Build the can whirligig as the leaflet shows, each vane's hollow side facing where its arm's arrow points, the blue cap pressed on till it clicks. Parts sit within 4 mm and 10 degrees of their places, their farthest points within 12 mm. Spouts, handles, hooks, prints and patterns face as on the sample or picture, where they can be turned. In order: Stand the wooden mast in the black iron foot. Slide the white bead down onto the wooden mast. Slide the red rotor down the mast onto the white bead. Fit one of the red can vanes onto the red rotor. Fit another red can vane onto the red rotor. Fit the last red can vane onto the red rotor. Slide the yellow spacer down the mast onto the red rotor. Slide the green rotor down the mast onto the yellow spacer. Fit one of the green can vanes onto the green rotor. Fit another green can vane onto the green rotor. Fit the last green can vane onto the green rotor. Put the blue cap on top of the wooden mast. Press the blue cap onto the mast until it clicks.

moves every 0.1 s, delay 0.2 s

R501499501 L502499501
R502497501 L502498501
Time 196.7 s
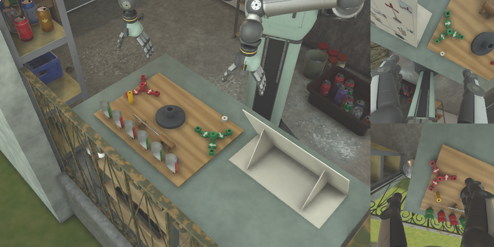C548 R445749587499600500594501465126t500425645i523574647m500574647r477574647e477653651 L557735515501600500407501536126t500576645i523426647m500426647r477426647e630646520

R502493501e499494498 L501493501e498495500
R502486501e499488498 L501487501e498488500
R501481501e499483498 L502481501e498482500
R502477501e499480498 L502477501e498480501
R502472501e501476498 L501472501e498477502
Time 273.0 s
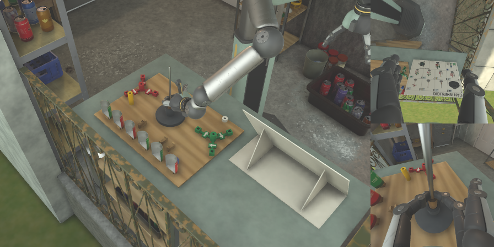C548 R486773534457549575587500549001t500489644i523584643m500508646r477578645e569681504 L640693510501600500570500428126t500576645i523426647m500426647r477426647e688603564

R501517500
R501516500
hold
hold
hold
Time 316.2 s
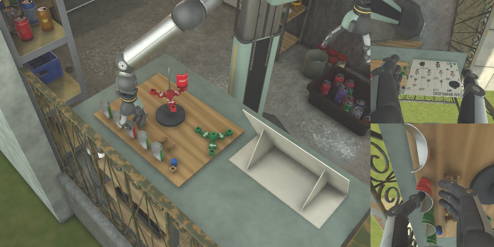C548 R448785506499600500571501571025t500477645i523520647m500520647r477520647e505662517 L640693510501600500570500428126t500576645i523426647m500426647r477426647e689603565

R501507502500500500500t500505500i500495500m500495500r500495500e500513503
Rt500505500i500495500m500495500r500495500
Rt500505500i500495500m500495500r500495500
R501499501t500505500i500494500m500495500r500495500
Rt500505500i500494500m500495500r500495500
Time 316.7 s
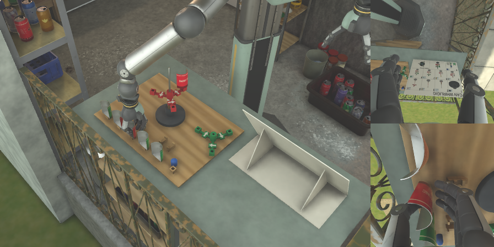C548 R448791506499600500570501571011t500484645i523513647m500513647r477513647e506670517 L640693510501600500570500428126t500576645i523426647m500426647r477426647e689602565

Rt500505500i500494500m500495500r500494500
Rt500505500m500495500
Rt500502499i500499499m500499499r500499499
Rt500505497i500498498m500497498r500499498
Rt500508496i500497498m500494497r500497498
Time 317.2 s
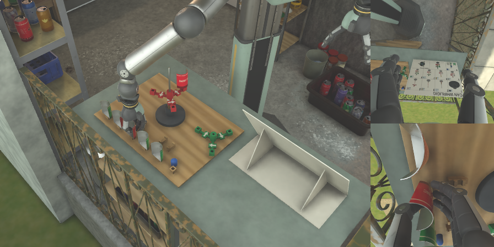C548 R448791506499600500570501571000t500490645i523506647m500508647r477506647e506670517 L640693510501600500570500428126t500576645i523426647m500426647r477426647e689602565

Rt500509495i500496498m500493497
R501497502t500508496r500497499
R501493502m500492497
R501488501
R501483501t500507497
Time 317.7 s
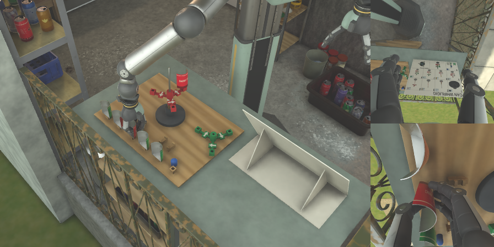C548 R448791506499600500570501571000t500492644i523502645m500508647r477503645e506670517 L640693510501600500570500428126t500576645i523426647m500426647r477426647e689602565

R502479503
R505472508i500499500
R508464515500499500500
R511460522501495500500
R513458527501490499500
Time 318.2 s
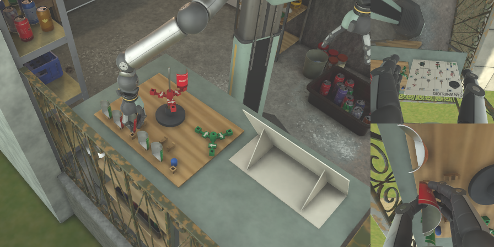C548 R449781508499600500570501571000t500493644i523501644m500508647r477502644e509663514 L640693510501600500570500428126t500576645i523426647m500426647r477426647e689602565

R515459529501487499500m500491496r500499500
R516461531502486499500
R517464533502485499500
R519468535502485499500
R521476539502485499500e510490497
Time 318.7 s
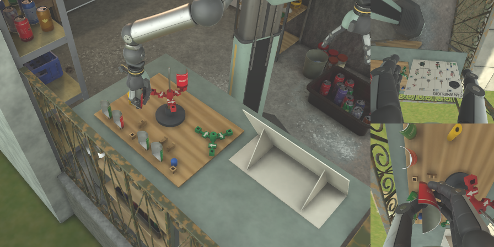C548 R456760522499600501556499583000t500493644i523501644m500508647r477501644e520651507 L640693510501600501570500428126t500576645i523426647m500426647r477426647e689602565

R522488541502486499500e506489498
R519504536502490499500e499499501
R513515527502494499500e498510500
R506517515i500498499
R502513505500499500500
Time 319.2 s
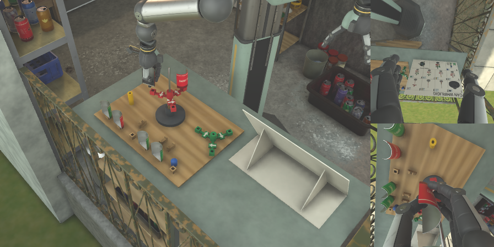C548 R467751541499600504534496594000t500493644i523501644m500508647r477501644e525647505 L640693510501600500570500428126t500576645i523426647m500426647r477426647e688603565

R501506501
hold
R501499502
hold
hold
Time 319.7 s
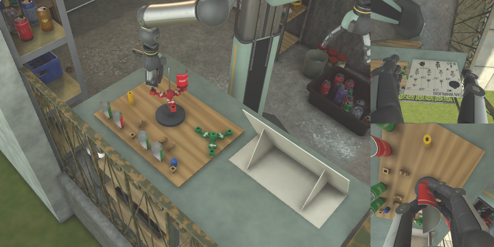C548 R469757545499600505531495595000t500493644i523500644m500508647r477501644e523651506 L640693509501600501570500428126t500576645i523426647m500426647r477426647e688603565

hold
hold
Rt500506498m500490496
hold
hold
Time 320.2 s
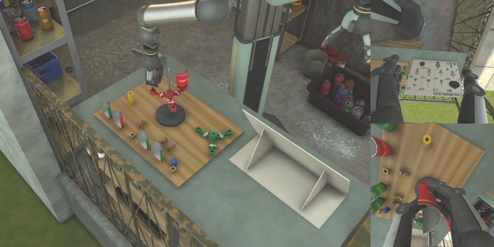C548 R469757545499600505531495595000t500493644i523500644m500508647r477501644e523651506 L640693510501600500570500428126t500576645i523426647m500426647r477426647e688603565

R500500501502499500500
R500501500504498499500
R499503499505498499500
R499504499506498499500
R500504500505498499500
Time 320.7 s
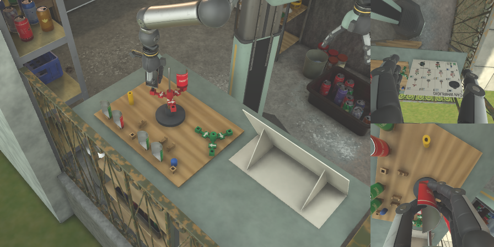C548 R469757545500600508530492595000t500493644i523500644m500508647r477501644e524652505 L640693510501600500570500428126t500576645i523426647m500426647r477426647e688603565

R500504501
R499503502500499498500
R498503502500500497500
R497504501501500495500
R497505500503500494500
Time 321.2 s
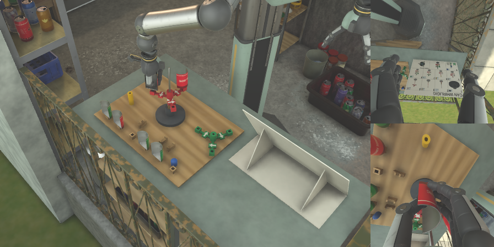C548 R468760544503599515526485595000t500493644i523500644m500508647r477501644e525654505 L640693510501600500570500428126t500576645i523426647m500426647r477426647e688603565

R497505500508500494500
R498505499512499495500i500497499m500489495r500499500
R499505499514499496500
R500505499514499496500
R500505500511500497500
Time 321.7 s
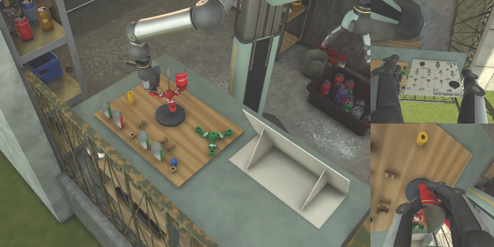C548 R466763544513595528524469592000t500493644i523499644m500508647r477501645e520657507 L640693510501600500570500428126t500576645i523426647m500426647r477426647e688603565

R500506500507500499500
R501508501
R502509501501500499500
R502509501t500503499m500487494r500497498
R502512501t500502500m500488495
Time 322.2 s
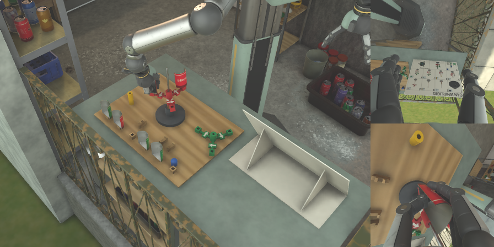C548 R466766543516589542522456587000t500495643i523500644m500510647r477501645e518661508 L640693510501600500570500428126t500576645i523426647m500426647r477426647e688603565

R502514501t500505498i500499500m500490497r500499499
R502515500
R502515500
R502513501
R502509501501500500500
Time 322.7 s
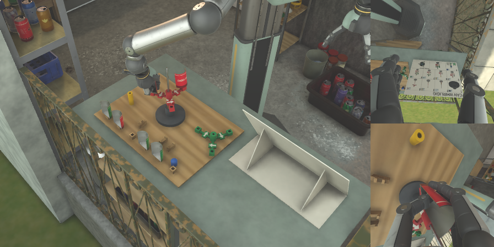C548 R466767543516590541522456587000t500500639i523502646m500513648r477502645e517662509 L640693510501600500570500428126t500576645i523426647m500426647r477426647e688603565

R503505502
R503501502502500501500
R503499502
R502499502
hold
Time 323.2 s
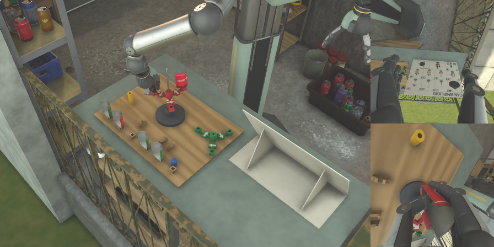C548 R466767543515590541523457587000t500500639i523503646m500512648r477503645e518661508 L640693510501600500570500428126t500576645i523426647m500426647r477426647e688603565

R502500502
hold
hold
hold
R503500503500502500500
R505499504500505500500
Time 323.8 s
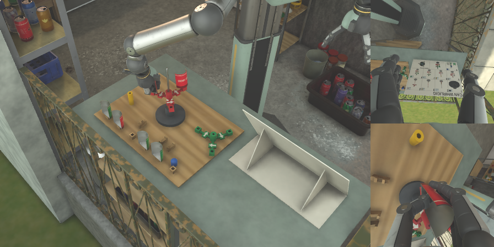C548 R467766543515590542523456587000t500499640i523503646m500512648r477502645e519661508 L640693510501600500570500428126t500576645i523426647m500426647r477426647e688603565

R508498506500509500500
R510497508500513500500
R511497510500516500500t500503499m500490496r500499500
R510498510500517500500
R510499510500518500500
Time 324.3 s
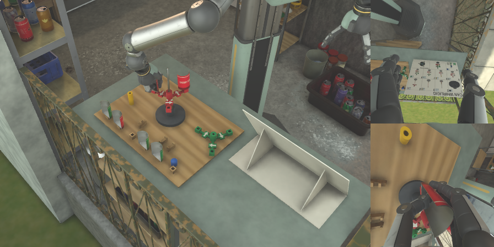C548 R469766546521590539536456582000t500499641i523503646m500511649r477502645e517659509 L639693510501600500570500428126t500576645i523426647m500426647r477426647e688603565

R511499509500519499500
R511499509500519499500
R511500508499518500500
R512500507499518500500
R513499507500518500500
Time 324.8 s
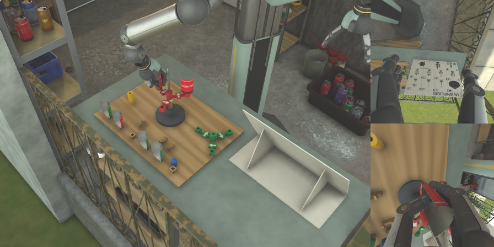C548 R474765551533590530562456565000t500498641i523503646m500511649r477502645e508655514 L640693510501600500570500428126t500576645i523426647m500426647r477426647e688603565

R513499506500518500500t500504499r500501500
R512499505500518500500
R512499504499518500500
R513500504499518500500
R513500503500518500500i500496498r500497499
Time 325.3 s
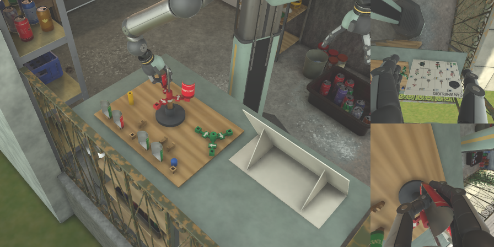C548 R480765553541590517580456540000t500499641i523503647m500511649r477503645e503652518 L640693510501600500570500428126t500576645i523426647m500426647r477426647e688603565

R513499502500518500500
R513499501499518500500
R512500500499518500500
R512500500500518499500t500505498r500499500
R512499499500518500500
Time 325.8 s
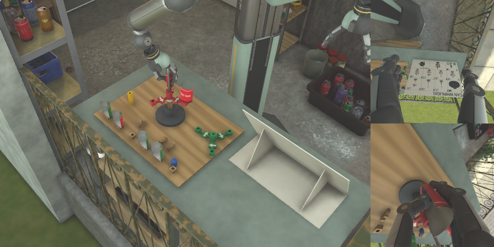C548 R487765554544590501589457510000t500499641i523503647m500511649r477502645e498649522 L640693510501600500570500428126t500576645i523426647m500426647r477426647e688603565

R512499498500518500500
R512499498500518500500
R512500497499517500500
R511500496499517500500
R511499495500518500500
